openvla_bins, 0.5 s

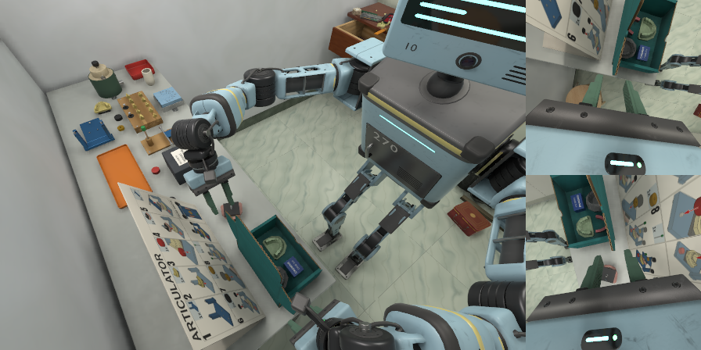R -108 80 683, 24 83 51, -81 46 -36, 38. L 82 295 525, -27 25 93, 81 -47 36, 38. Base. Camera 781, 1 -60 -80

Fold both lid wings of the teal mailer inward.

136 156 145 130 129 127 82 118 135 160 128 129 129 66 128 128 128
